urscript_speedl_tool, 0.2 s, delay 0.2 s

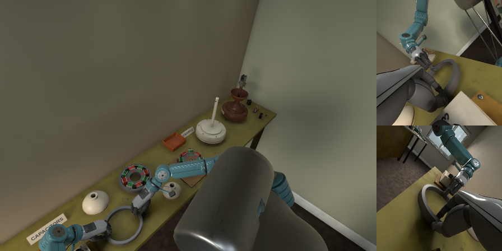R -149 956 472, -16 98 -13, -75 -20 -63, 0, tips 15 38 124, 16 58 125, 6 44 71. L -271 956 370, 16 98 13, -75 21 -63, 0, tips 16 -38 123, 17 -58 125, 6 -44 72. Base. Camera 1733, 5 65 75, 100 -8 0

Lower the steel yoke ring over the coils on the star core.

speedl(in_tool([0.006, 0.004, -0.053, -0.02, -0.01, 0.02]), a=5) # right
rq_move(255) # right
set_thumb([0.000, 0.000, 0.000]) # right
set_index([0.000, 0.000, 0.000]) # right
set_middle([0.000, 0.000, -0.007]) # right
speedl(in_tool([0.003, -0.020, -0.051, 0.00, -0.01, 0.02]), a=5) # left
rq_move(255) # left
set_thumb([0.000, 0.000, 0.000]) # left
set_index([0.000, 0.000, 0.000]) # left
set_middle([0.000, 0.000, -0.008]) # left
set_base([0.000, 0.000, 0.00])
